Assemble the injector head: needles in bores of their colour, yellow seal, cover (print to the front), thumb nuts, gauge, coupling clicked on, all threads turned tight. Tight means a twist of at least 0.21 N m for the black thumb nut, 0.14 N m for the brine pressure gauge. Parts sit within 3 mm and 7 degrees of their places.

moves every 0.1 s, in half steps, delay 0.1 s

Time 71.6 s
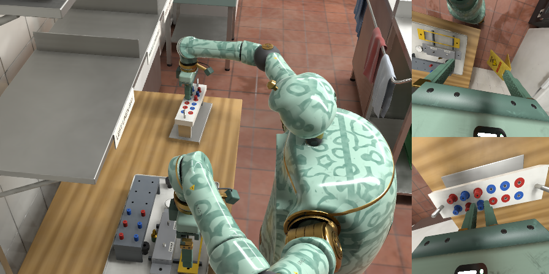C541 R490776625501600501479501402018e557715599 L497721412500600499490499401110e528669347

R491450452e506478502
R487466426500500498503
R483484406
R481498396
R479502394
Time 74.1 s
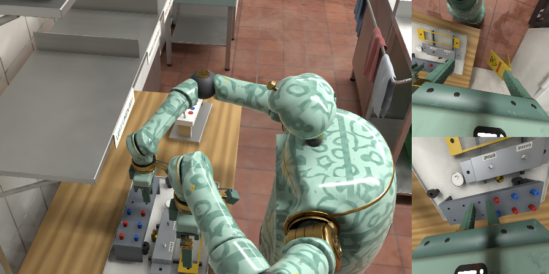C541 R461777490501600501488501401024e502711549 L497721412500600499490499401110e528669347

R484514462
R492508486
hold
hold
hold
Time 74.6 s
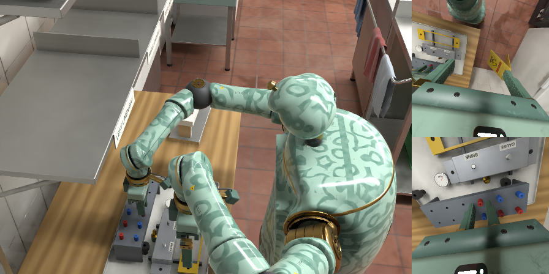C541 R459780485500600501489501401024e500713543 L497721412500600499490499401110e529669347

R500510500500500502500
R500522502
R500526502
R500522502
R500512500
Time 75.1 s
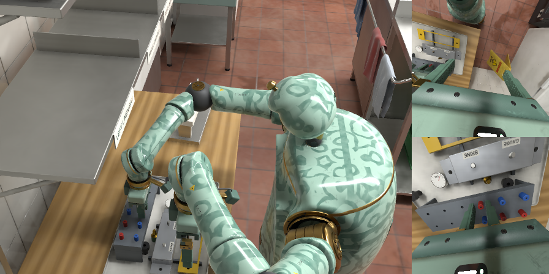C541 R459784485500600501489501401024e500716543 L497721412500600499490499401110e529669347

hold
hold
R502500500500500500485
hold
hold
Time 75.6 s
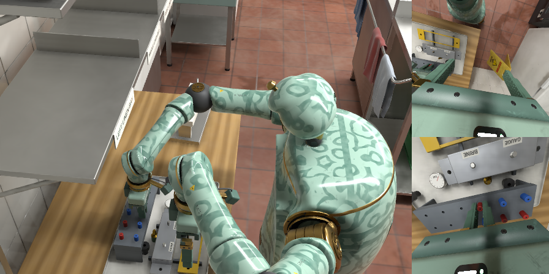C541 R459785485499600501489501401012e500717543 L497721412500600499490499401110e529669347

hold
R500494500
R500472500
R502448500
R502428500
R502418500
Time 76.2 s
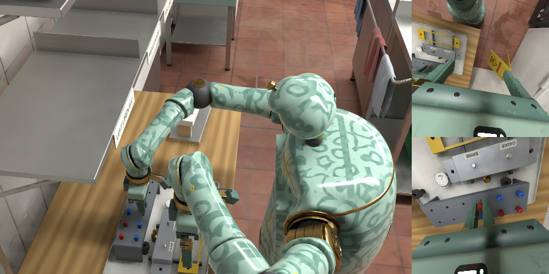C541 R459778485499600501489501401012e500713544 L497721412500600499490499401110e529669347

R506426508
R510444524
R519468554
R529488580
R535498594
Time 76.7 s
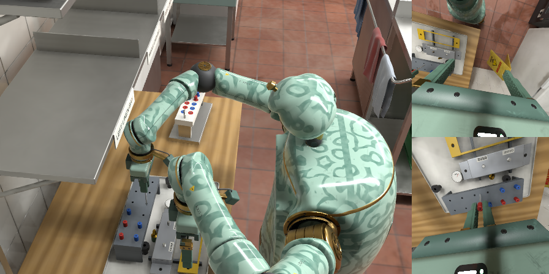C541 R462763493499600501489500401012e503703550 L497721412500600500490500401110e529669347

R537500600
R537498600
R537498600
R537498600
R535496600
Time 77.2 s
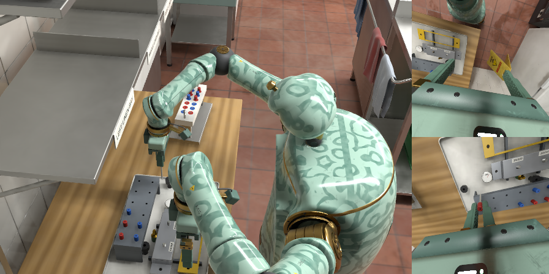C541 R473762523499600500489500401012e521703578 L497721412500600500490500401110e529669347

R535494600502502500500
R537492600500504500500
R537490600500504498500
R535488600502504498500
R535486600502504498500
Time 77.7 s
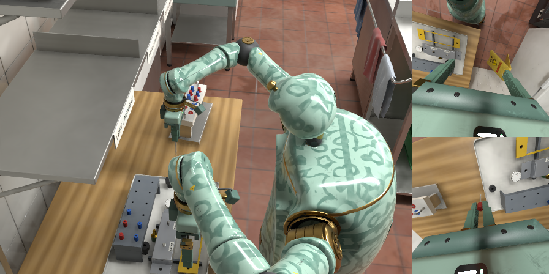C541 R482759550499600501486500401012e542705593 L497721412500600500490500401110e529669347

R535486600500506498500
R535488600
R535488600502504500500
R535488600502506500500
R533488600502506498500
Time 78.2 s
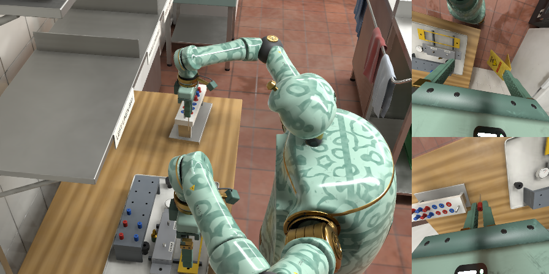C541 R491756575500600500482500402012e558707599 L497721412500600499490500401110e529669347

R525488602502504498500
R513490602502504500500
R493492602
R473494600
R461498594
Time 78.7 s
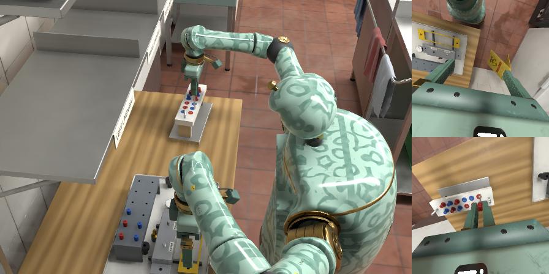C541 R494753605501600500479501402012e565709600 L498721412500600499490499401110e529669347

R459502582
R471514554
R488524526
R496518510
R498506502
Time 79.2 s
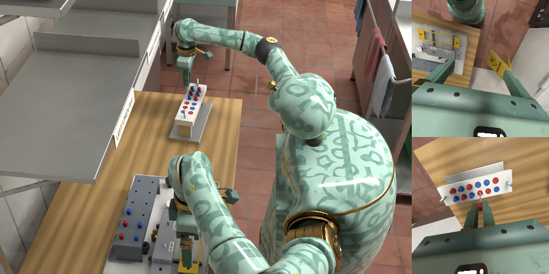C541 R488757618501600501479501402012e558709599 L497721412500600499490499401110e529669347

hold
hold
hold
hold
R500506500
R500512502
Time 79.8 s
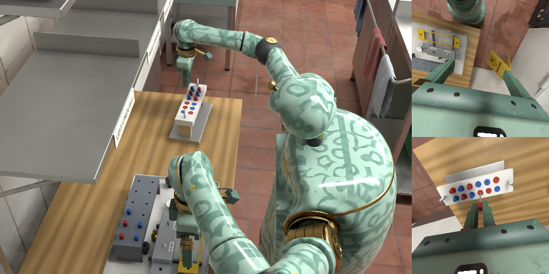C541 R488757618501600501479501402012e558709599 L497721412500600499490499401110e529669347

R500516502
R500516500
R500518500
R500522500
R502530500
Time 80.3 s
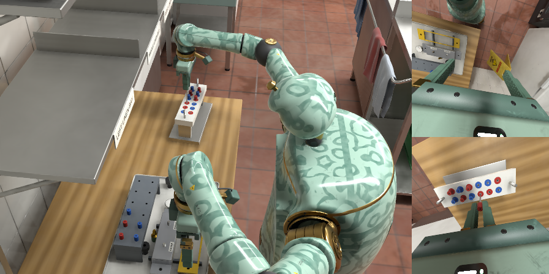C541 R488762618501600501479501402012e557711599 L497721412500600499490499401110e529669347

R502540500
R500544500
R500546500
R500544500
R502538500
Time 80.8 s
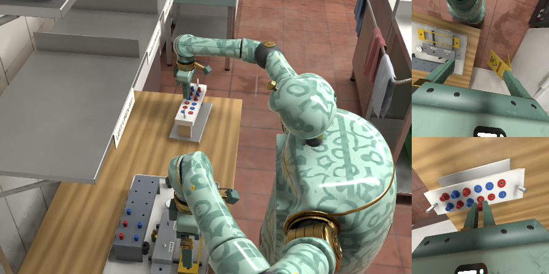C541 R488774618501600501479501402012e557714599 L497721412500600499490499401110e529669347

R502522500
hold
hold
R500498500500502500506
hold
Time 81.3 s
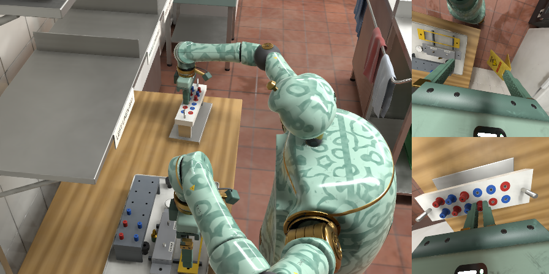C541 R488778618501600501478501402016e557715599 L497721412500600499490499401110e529669347

hold
hold
R500496500
R500474500
R500450494
R496446470
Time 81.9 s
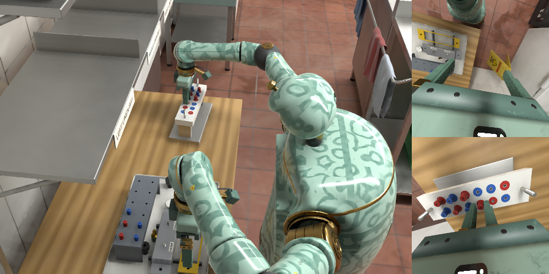C541 R488776618501600501478501402018e557714599 L497721412500600499490499401110e529669347

R491456442500500500504e504484500
R485476418e496488500
R481494404e484494496
R479502400e476496494
R479502398498498500500e470492492
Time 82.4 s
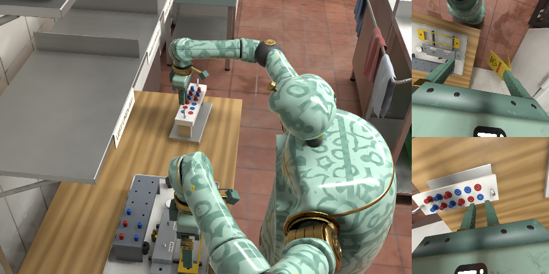C541 R484767601501600502478502402022e557711599 L497721412500600499490499401110e529669347

R477506400
R473506400500498500500
R471508400500496498500
R471508402
R471508402498498500500
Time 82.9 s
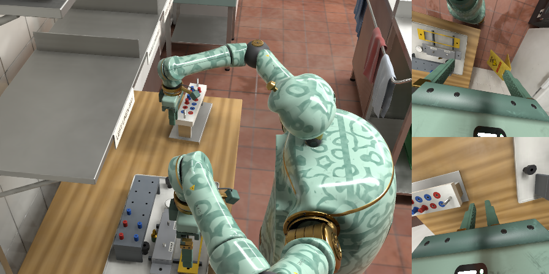C541 R477769574501600502480502402022e546710595 L497721412500600499490499401110e529669347

R471508402498496502500
R471508402
R471508402500496500500
R471508402
R471508402498498500500
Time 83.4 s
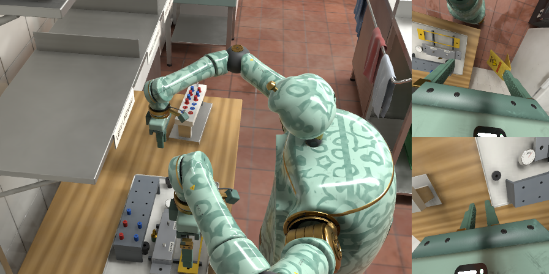C541 R468771547500600502483502401022e529709585 L497721412500600499490499401110e529669347

R471508402498496502500
R471508402
R471508402
R471508402500496500500
R469508404
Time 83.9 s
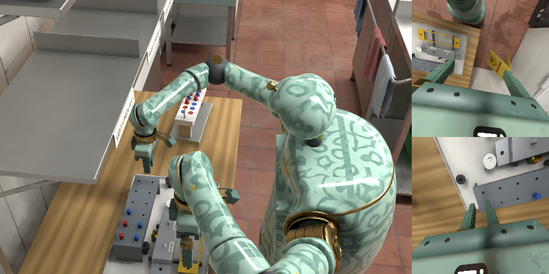C541 R458774517500600501485501401022e509710564 L497721412500600499490499401110e529669347

R469508404498496502500
R471508404
R471508408500498502500
R473512426500498502500
R479516450
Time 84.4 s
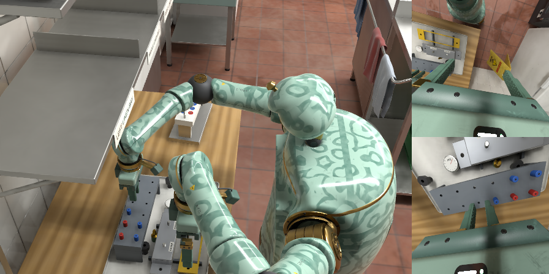C541 R450777491500600501489501401022e500713541 L497721412500600499490499401110e529669347

R488512478
hold
hold
R500498500
hold
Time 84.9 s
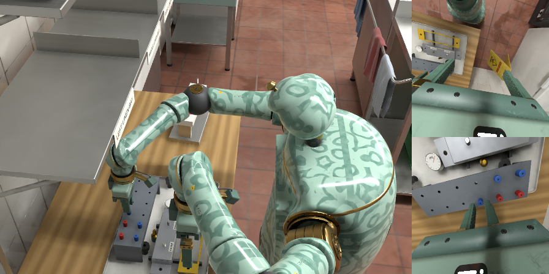C541 R448779486500600501489501401022e499714537 L497721412500600499490499401110e529669347

R500502500
R500512502
R500524502
R500528500
R500526500
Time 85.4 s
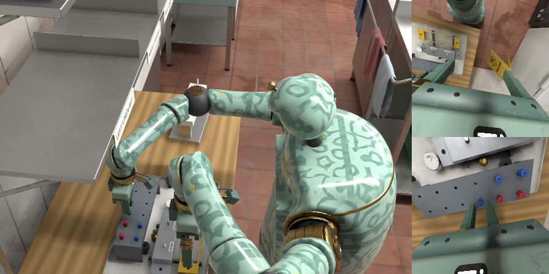C541 R448782486500600501489501401022e499716537 L497721412500600499490499401110e529669347

R502514500
R502504500
hold
R500498500500500500487
hold
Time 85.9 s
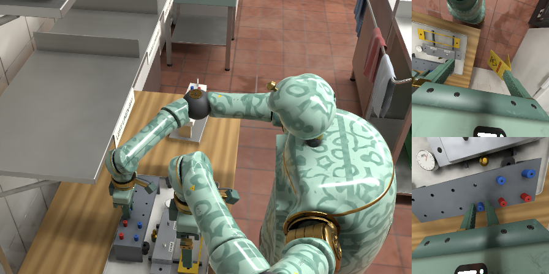C541 R448785486499600501489501401022e499718536 L497721412500600499490499401110e529669347

hold
hold
R502494500
R502474500
R502448500
R502428498
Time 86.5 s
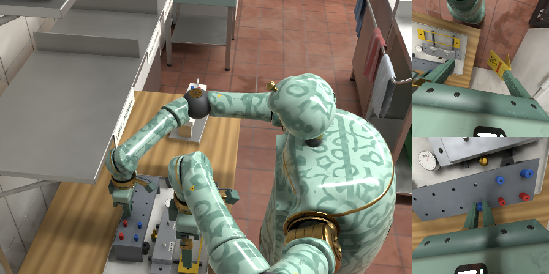C541 R448781486499600501489501401012e499715537 L497721412500600499490499401110e529669347

R504418500
R506426510
R512444524
R525468550
R539488576
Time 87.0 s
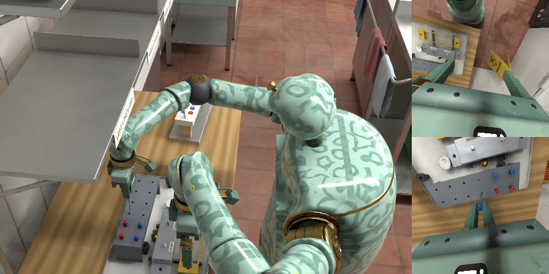C541 R449764488499600501489501401012e500706540 L497721412500600499490500401110e529669347

R545498593
R547500597
R547498597
R547498597
R549500597
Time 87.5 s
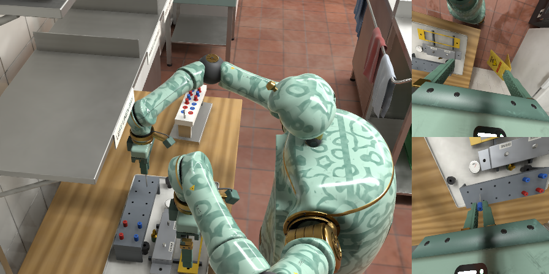C541 R460762512499600501489500401012e511704565 L497721412500600500490500401110e529669347

R549500597
R547500597
R547498597
R547496597
R545492597500502498500
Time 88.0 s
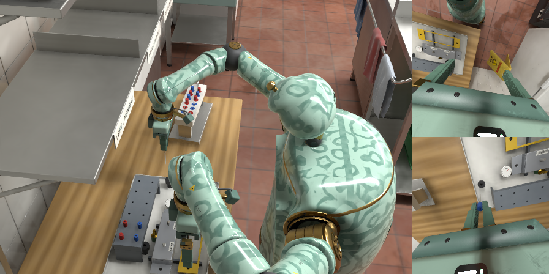C541 R475762541499600501489500401012e534705588 L497721412500600500490500401110e529669347

R543490598500504498500
R543486598502506498500
R543484596502506498500
R541484596500506500500
R541484598500506500500
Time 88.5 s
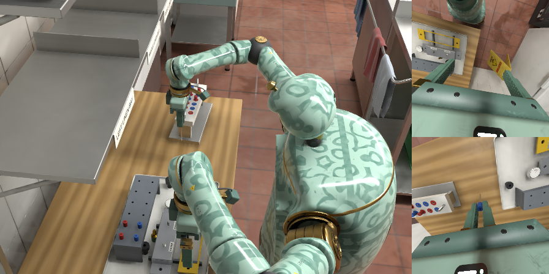C541 R487758567500600501484500401012e555707598 L497721412500600500490500401110e529669347

R541484596502506498500
R539484598502506498500
R531486600
R517490602500504500500
R503492602
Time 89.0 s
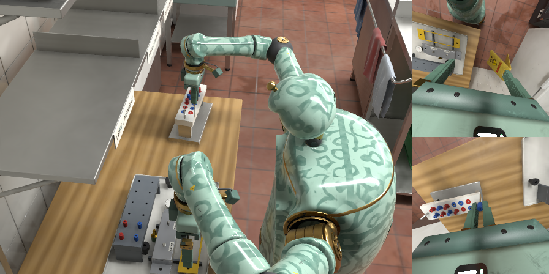C541 R496754591500600501480501402012e568709600 L497721412500600500490500401110e529669347

R491494600
R485500588
R487516558
R492526530
R498518512
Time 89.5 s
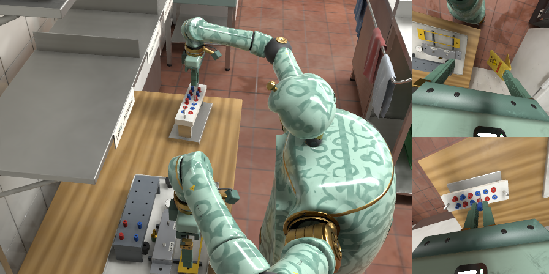C541 R495756616501600500479500402012e565710600 L497721412500600499490499401110e529669347

R500506502
hold
R500500498502500500500
hold
R500498500
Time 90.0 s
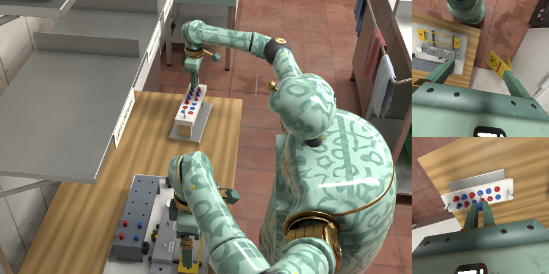C541 R495757616501600501479501402012e565710600 L497721412500600499490499401110e529669347

hold
R498502500
R496508500
R498512502
R500516502
R502518500
